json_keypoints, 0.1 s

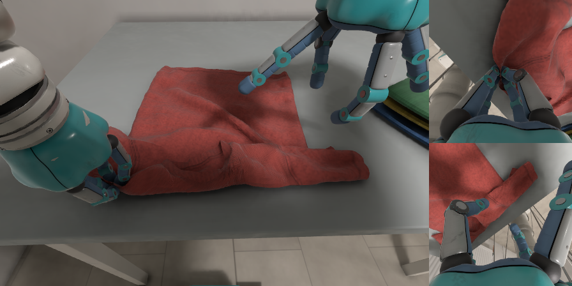R 346 -131 124, -1 -1 -100, -100 0 1, 51, tips 0 -32 123, 96 0 109, 0 32 123, -96 0 109. L 289 138 26, 14 -4 -99, 92 38 11, 1, tips 0 6 124, 7 0 128, 0 -8 125, -8 0 125. Base. Head 0 48. Camera 155 0 254, 67 0 -74, 0 -100 0
{"right": {"points": [346.1, -129.8, 244.1, 380.9, -130.8, 123.9, 310.1, -131.2, 124.3], "thumb": [0.0, -32.1, 123.1], "index": [95.9, 0.0, 108.8], "middle": [0.0, 32.1, 123.2], "ring": [-96.2, 0.0, 108.6]}, "left": {"points": [272.5, 143.1, 144.7, 299.1, 141.8, 27.2, 279.7, 133.8, 24.8], "thumb": [0.0, 6.1, 124.3], "index": [7.2, 0.0, 128.1], "middle": [0.0, -8.5, 125.0], "ring": [-8.4, 0.0, 125.1]}, "base": [0.0, 0.0, 0.000], "head": [-0.002, 0.838]}

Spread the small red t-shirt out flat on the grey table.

{"right": {"points": [346.8, -132.1, 250.3, 381.3, -133.3, 130.0, 310.4, -133.7, 130.6], "thumb": [0.0, -32.7, 122.9], "index": [96.2, 0.0, 108.5], "middle": [0.0, 32.4, 123.2], "ring": [-96.3, 0.0, 108.9]}, "left": {"points": [272.6, 143.1, 144.7, 298.6, 141.7, 27.1, 280.2, 134.0, 24.9], "thumb": [0.0, -24.2, 98.9], "index": [-41.5, 0.0, 83.7], "middle": [0.0, 31.5, 86.1], "ring": [31.5, 0.0, 85.3]}, "base": [-0.1, 0.0, 0.000], "head": [-0.002, 0.836]}
